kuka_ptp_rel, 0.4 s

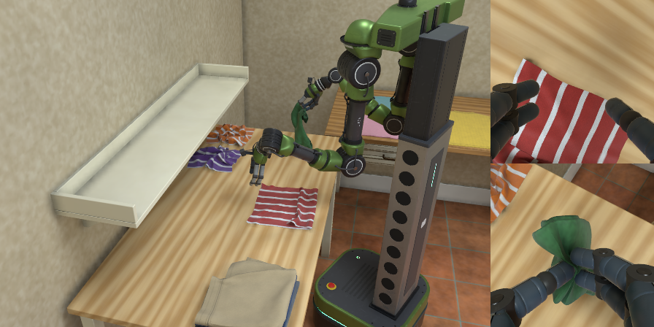R joints -12 -4 131 19 -75 125, 522 -121 234, 49 -13 -86, -46 -88 -13, 0, tips 0 -7 142, 12 7 144, -12 8 145. L joints 54 -6 126 49 -103 99, 375 454 171, 24 12 -96, 74 -67 11, 60, tips 0 39 146, 12 -37 147, -12 -38 147. Torso joints 678. Base. Camera -659 1669 1182, 57 -64 -51, -76 -65 -2

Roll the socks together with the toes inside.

R: PTP_REL {A1 -4.11, A2 1.39, A3 -6.54, A4 -1.62, A5 3.57, A6 0.42}
L: GRIP(60.2)
